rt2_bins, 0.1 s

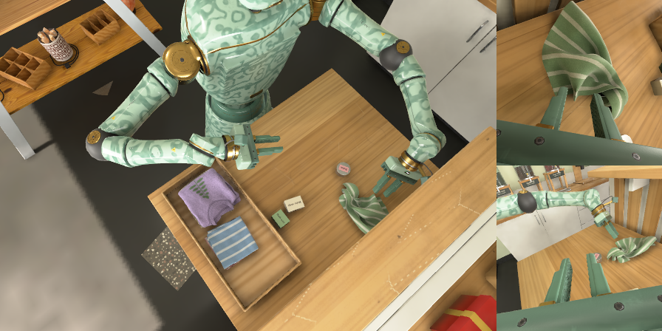R 470 -137 275, 32 90 -31, 94 -33 0, 22. L 730 137 57, 21 -61 -77, -67 -66 34, 34. Base. Camera 712 -375 1011, -30 18 -94, 53 85 -1

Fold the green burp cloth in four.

0 128 128 128 128 128 128 204 129 125 128 131 125 124 176 128 128 128
